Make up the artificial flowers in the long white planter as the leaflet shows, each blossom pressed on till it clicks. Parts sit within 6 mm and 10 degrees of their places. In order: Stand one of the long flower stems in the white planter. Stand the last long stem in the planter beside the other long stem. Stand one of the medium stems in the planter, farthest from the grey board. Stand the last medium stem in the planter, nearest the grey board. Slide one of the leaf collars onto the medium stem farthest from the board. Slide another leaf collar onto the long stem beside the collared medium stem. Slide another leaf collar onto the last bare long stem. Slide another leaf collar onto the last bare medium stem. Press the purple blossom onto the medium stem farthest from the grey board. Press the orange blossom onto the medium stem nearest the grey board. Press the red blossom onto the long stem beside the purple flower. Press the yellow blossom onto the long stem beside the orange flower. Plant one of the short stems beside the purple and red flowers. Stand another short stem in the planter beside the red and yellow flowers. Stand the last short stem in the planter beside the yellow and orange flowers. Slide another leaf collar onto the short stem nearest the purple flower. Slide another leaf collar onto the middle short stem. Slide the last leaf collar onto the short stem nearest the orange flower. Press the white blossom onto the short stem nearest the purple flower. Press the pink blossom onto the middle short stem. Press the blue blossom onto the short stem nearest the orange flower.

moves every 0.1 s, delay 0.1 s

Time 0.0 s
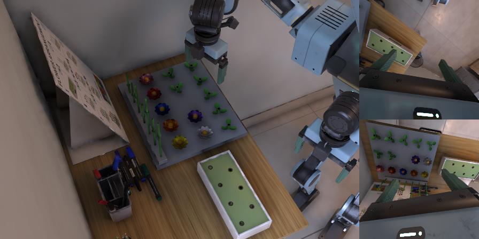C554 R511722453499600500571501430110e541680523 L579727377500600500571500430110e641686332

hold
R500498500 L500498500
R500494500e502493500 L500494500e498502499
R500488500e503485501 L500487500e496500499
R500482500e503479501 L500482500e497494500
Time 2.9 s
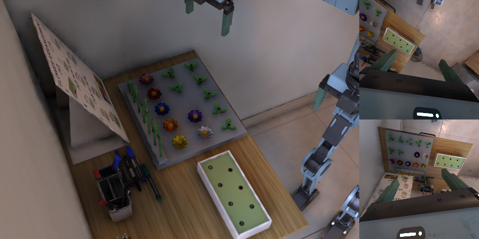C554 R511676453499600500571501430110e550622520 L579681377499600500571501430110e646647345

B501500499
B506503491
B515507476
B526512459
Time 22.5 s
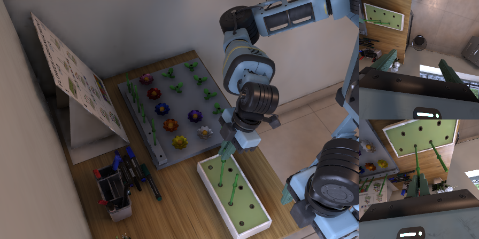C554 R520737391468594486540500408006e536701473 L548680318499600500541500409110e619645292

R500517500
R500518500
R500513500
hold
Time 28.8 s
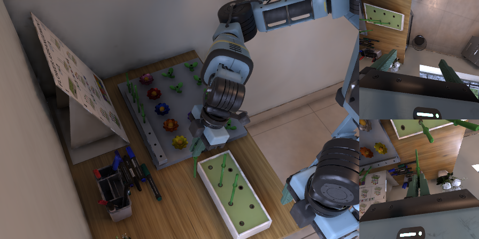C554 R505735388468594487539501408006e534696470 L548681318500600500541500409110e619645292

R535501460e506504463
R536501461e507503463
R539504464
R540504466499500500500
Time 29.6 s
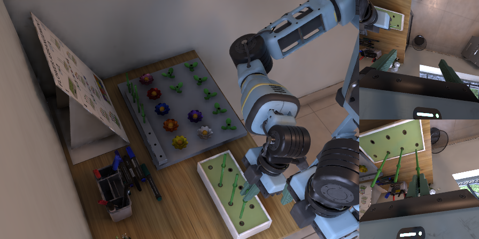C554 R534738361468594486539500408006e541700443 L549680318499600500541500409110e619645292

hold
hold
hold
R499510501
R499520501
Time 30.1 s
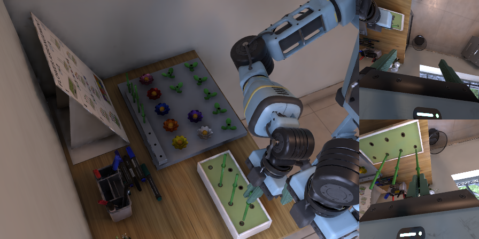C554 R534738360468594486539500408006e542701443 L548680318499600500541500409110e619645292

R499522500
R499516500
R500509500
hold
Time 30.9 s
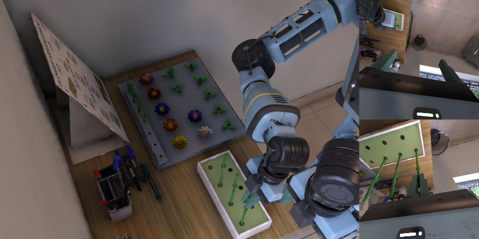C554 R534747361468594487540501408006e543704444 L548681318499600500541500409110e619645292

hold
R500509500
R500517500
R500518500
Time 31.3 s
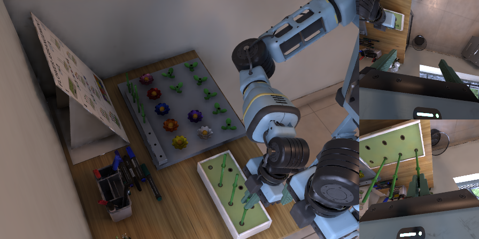C554 R534749361468594487539501408006e544705444 L548681318499600500541500409110e619645292

R500513500
R500507500
hold
hold
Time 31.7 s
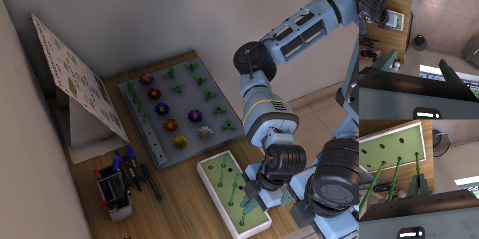C554 R534754361468594487539501408006e545707444 L548680318499600500541500409110e619645292

hold
R500500500500500500520
hold
hold
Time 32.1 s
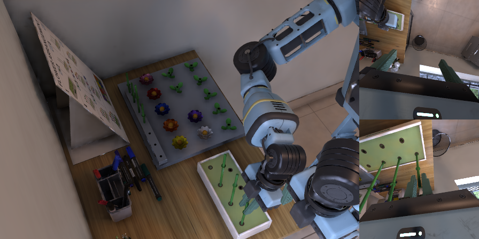C554 R534754361468594487540501408026e545707444 L548681318499600500541500409110e619645292

hold
R506494503
R515485507
R517478516
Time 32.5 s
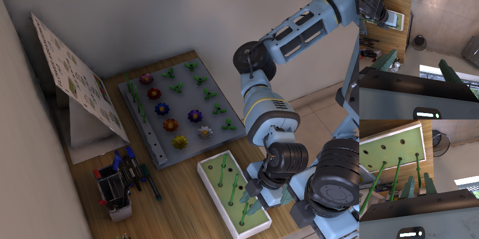C554 R537751362468594487540501408026e544707445 L548681318500600500541500409110e619645292

R513476528
R504480539e487494532
R492486547e486494543
R482492550e488496550
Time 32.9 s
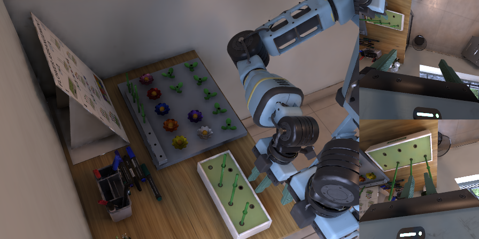C554 R539742377467594486540500408026e539705458 L549680318499600500541501409110e619644292

R477497550e492496552
R473500548e495494553
R469502545
R467505544
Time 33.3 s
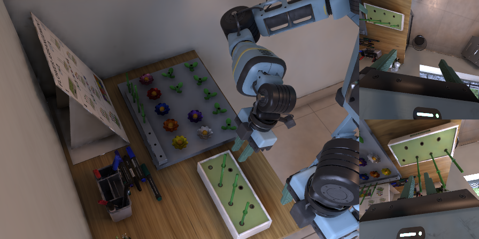C554 R527741399468594487540501408026e537703481 L549681318499600500541500409110e619645292

R466506543
R465506542
R464506541
R465506541e509487537
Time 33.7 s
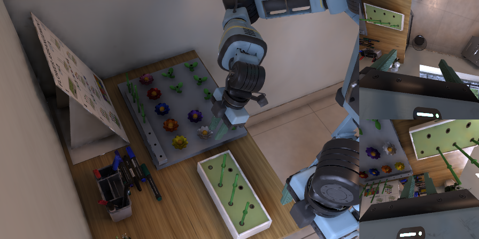C554 R512744418468594487540501408026e540699501 L548680318499600500541500409110e619645292

R466505542
R466504543
R467504544
R466503544
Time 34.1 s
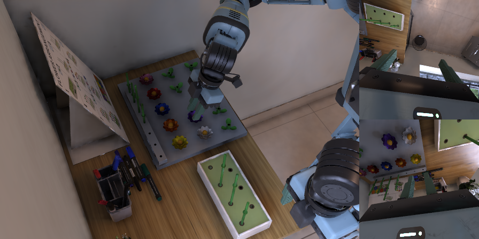C554 R498746437468594487540501408026e545694515 L548681318499600500541500409110e619645292

R466503543
R465504542
R463505540
R460507536e500495503
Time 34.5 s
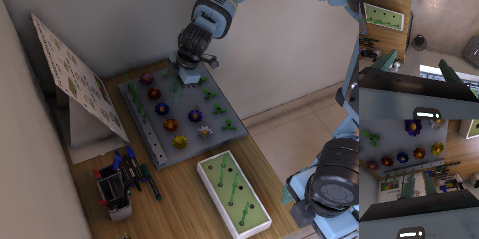C554 R483748456468594487540501408026e549691522 L549681318499600500541500409110e619645292

R456508531
R458509521
R466508508
R478506499
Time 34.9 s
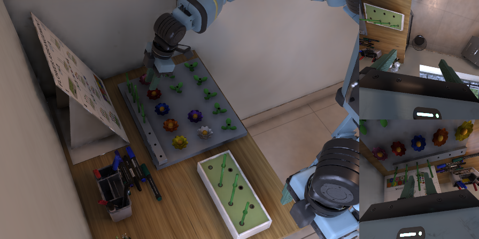C554 R465751466469594487540500408026e546692517 L548680318499600500541500409110e619645292

R490503497
R498500499
hold
hold
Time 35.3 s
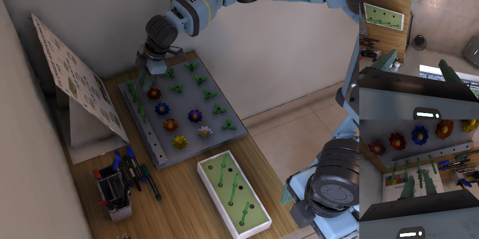C554 R463752465468594487540501408026e544692514 L549680318499600500541500409110e619645292

R493505496
R486509493
R485509492
R488506495
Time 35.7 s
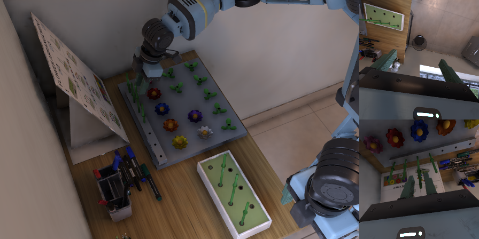C554 R458755463469594487540500408026e542694509 L548681318500600500541500409110e619645292

R493503497
R498501499
hold
hold
R500501500500500500474
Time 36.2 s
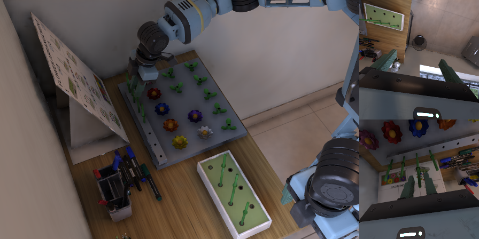C554 R457756462468594487540501408026e541695506 L549680318499600500541500409110e619645292

hold
hold
hold
R501498500
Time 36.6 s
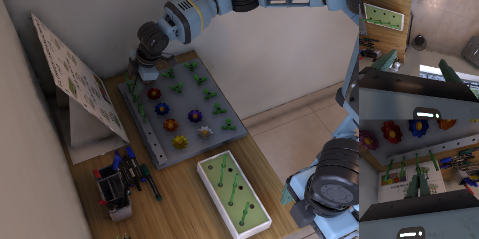C554 R457756462468594487540501408006e541695506 L548681318499600500541500409110e619645292

R500493500
R500485500
R500474500
R502466500
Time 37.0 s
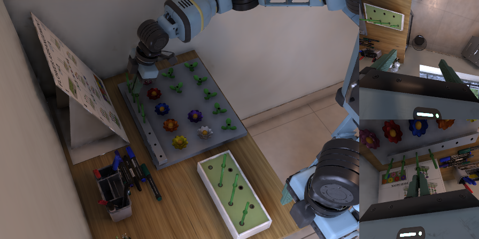C554 R457751462468594487540501408006e541692508 L548681318500600500541500409110e619645292

R510465494
R521469487e502486512
R531476478
R538484472
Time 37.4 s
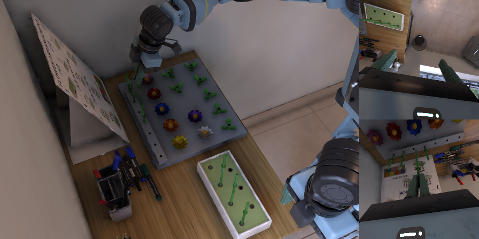C554 R463737458468594487540501408006e542687513 L548680318499600500541500409110e619645292

R540494467
R538499465
R537503462
R536504462
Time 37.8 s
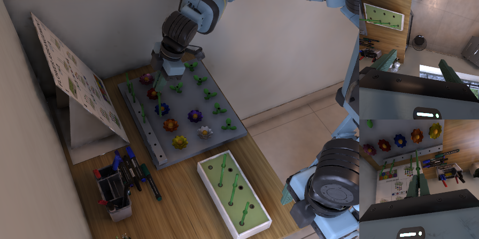C554 R480734443468594487540501408006e542689512 L548681318500600500541500409110e619645292

R536505462e494506484
R536504462e493505481
R536502462e492507478
R537503463e493509475
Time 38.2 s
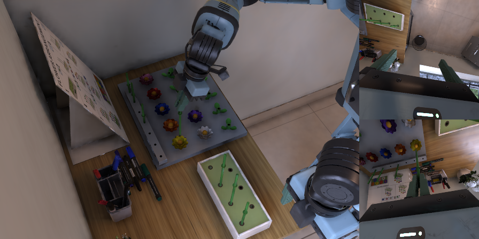C554 R495736426468594487540501408006e539692504 L549680318499600500541500409110e619645292

R537503463e493510472
R535503464e494509470
R528504470
R520502478
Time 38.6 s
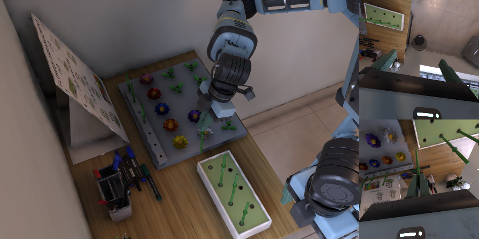C554 R510737410468594487540501408006e536696492 L549681318500600500541500409110e619645292

R511502489
R504501497
hold
hold
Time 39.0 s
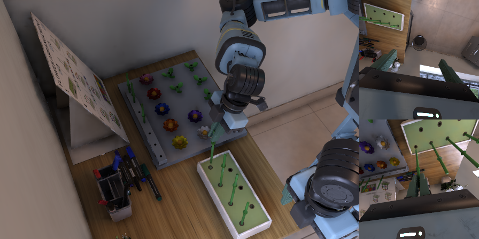C554 R514738406468594487539501408006e536697489 L548680318499600500541500409110e619645292

R499510500
R499519500
R500520501
R500516500
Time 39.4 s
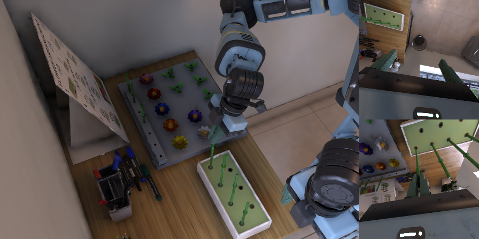C554 R514743406468594487540501408006e537700489 L548681318500600500541500409110e619645292

R500510500
hold
hold
R500509500
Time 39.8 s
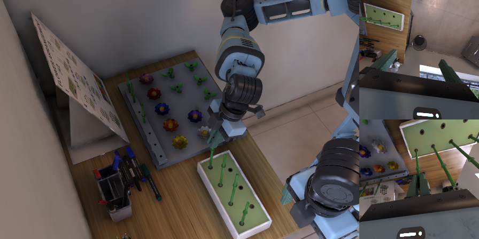C554 R514746406468594487540501408006e538701489 L548680318499600500541500409110e619645292

R500517501
R500517501
R500512500
R500507500
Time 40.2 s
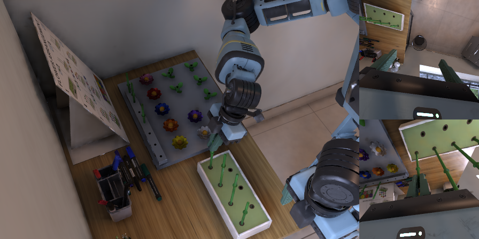C554 R514752406468594487540501408006e539704490 L548681318500600500541500409110e619645292

hold
hold
R500500500500500500520
hold
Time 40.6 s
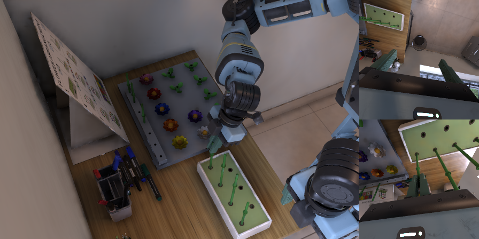C554 R514754406468594487540501408009e539704490 L548680318499600500541500409110e619645292

hold
hold
R502498500
R510490504
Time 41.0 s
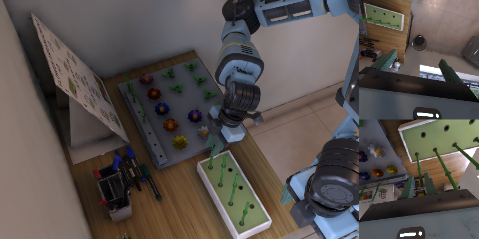C554 R514753406468594487540501408026e539704490 L548681318499600500541500409110e619645292

R518482510500501500500e498492510
R522484518500507500500e500493514
R523493525500513499500
R520504528500516499500
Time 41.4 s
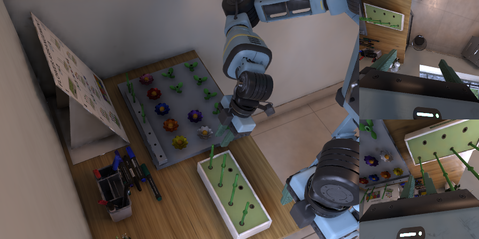C554 R523747413467594490530500405026e540702495 L549680318499600500541500409110e619645292

R515512529500517500500
R511517527500517500500
R507519524501517500500
R505520521501517500500
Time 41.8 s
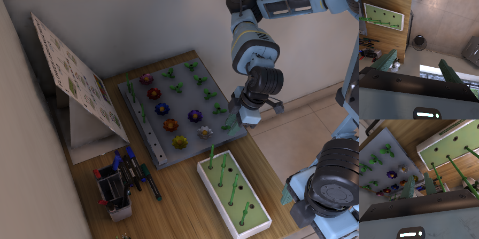C554 R529754425465594499505500400026e544706502 L548681318499600500541500409110e619645292

R504520520500517500500
R503520520500517500500
R503520520500517500500
R504522521500517500500
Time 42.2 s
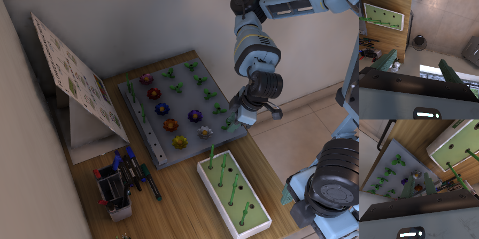C554 R530763434466594508479500402026e548710506 L548681318499600500541500409110e619645292

R505523523500517500500e509505510
R505525524500517500500e509504512
R504527525500517500500
R503524522500514500500
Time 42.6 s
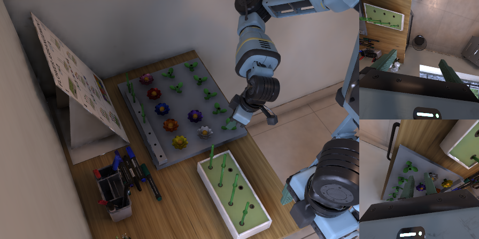C554 R532774444469594516454500411026e553713511 L548681318500600500541500409110e619645292

R503518516500510500500
R502510508
R501503502
R500500500500500500500
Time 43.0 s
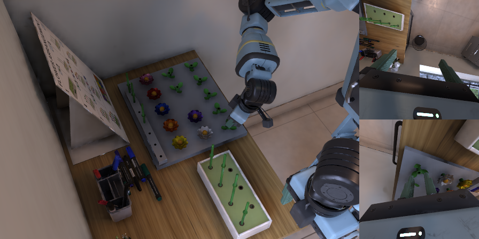C554 R533779449470593519446500416026e555714514 L549680318499600500541500409110e619645292

hold
R499501500500500500495
R498506500
R497511500
R497512501
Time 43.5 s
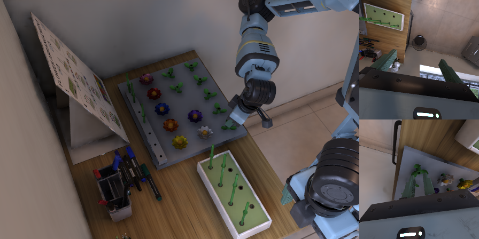C554 R533781449470593519446500416021e556715513 L549681318499600500541500409110e619645292

R498510501
R500507501
hold
R500500500
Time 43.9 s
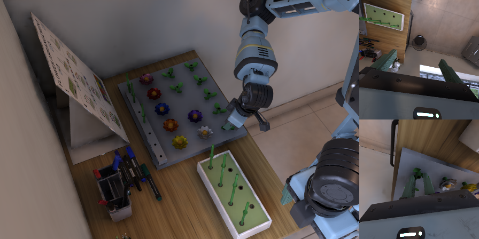C554 R532785449470593519446500416021e556716513 L548681318499600500541500409110e619645292

hold
R500500500500500500479
R500500500
hold
hold
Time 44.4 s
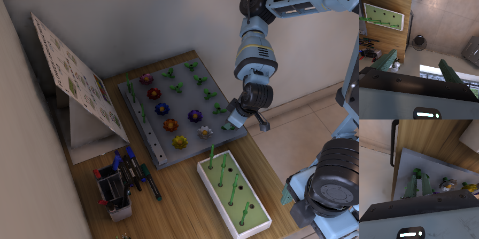C554 R532785449470593519446500416013e556715513 L548681318499600500541500409110e619645292

R500499500
R500492500
R500483498500499500500
R502472489500495500500e491492496
R504463477500491500500e487493487
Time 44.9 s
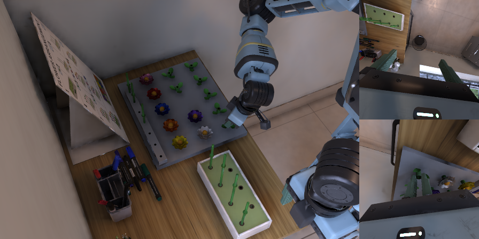C554 R532780448470594519448500415013e554713513 L548681318499600500541500409110e619645292

R505464465500489500500e485499475
R506469456500487500500e484503465
R507474452501486500500e484504459
R507476450500485500500e485502456
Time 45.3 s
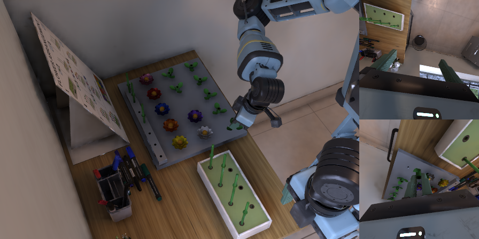C554 R534765432467594513464500407013e548714499 L548681318500600500541500409110e619645292

R508478449500483500500
R508479449500482499500
R508478449500482500500
R509479449499482500500e488485456
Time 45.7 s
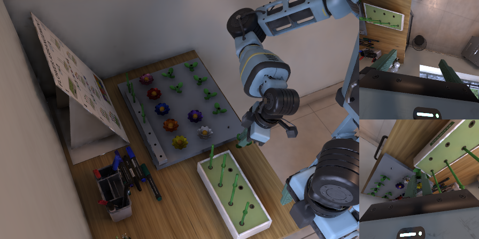C554 R537755409465594504489501401013e542713479 L548681318500600500541500409110e619645292

R509480449499482500500e487476457
R507479449500482500500e491478457
R505479449500483500500e497483457
R501479449499485500500
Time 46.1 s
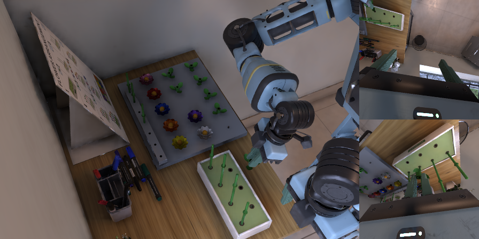C554 R541746387466594495516501401013e538704460 L548680318500600500541500409110e619645292

R494477450499487500500
R488478453500488500500
R485482463499490500500
R486487474499493500500
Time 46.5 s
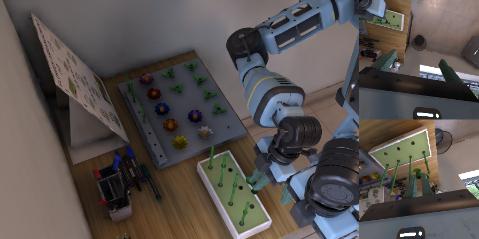C554 R537736365468594489535501406013e539697445 L549680318499600500541500409110e619645292

R491493487
hold
R500499500
hold
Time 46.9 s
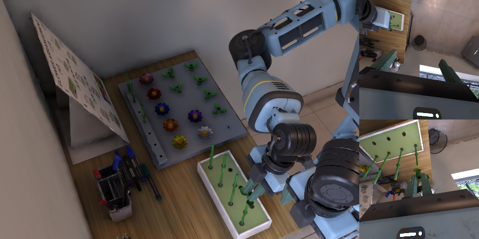C554 R534734361468594487539500408013e540695443 L548681318500600500541500409110e619645292

R500502500500499500500
R500512500
R499522501
R499522501e502508502
